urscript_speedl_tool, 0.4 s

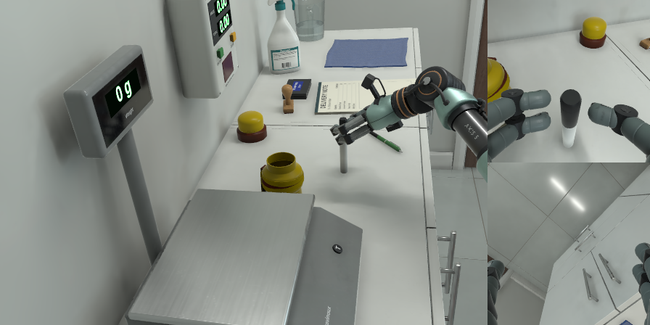R 695 509 1426, 0 100 0, -86 0 -51, 126, tips 0 -75 146, 12 74 147, -12 74 147. L 148 543 996, -72 52 47, 56 3 83, 33, tips 0 26 130, 12 -24 131, -12 -24 131. Camera 653, -6 52 85, 99 12 0

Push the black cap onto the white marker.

speedl(in_tool([0.000, 0.000, 0.000, 0.00, 0.00, 0.00]), a=5) # right
rq_move(0) # right
set_thumb([0.000, 0.000, 0.000]) # right
set_index([0.000, 0.000, 0.000]) # right
set_middle([0.000, 0.000, 0.000]) # right
speedl(in_tool([0.028, -0.001, -0.017, 0.00, 0.00, 0.00]), a=5) # left
rq_move(186) # left
set_thumb([0.000, 0.000, 0.000]) # left
set_index([0.000, 0.000, 0.000]) # left
set_middle([0.000, 0.000, 0.000]) # left
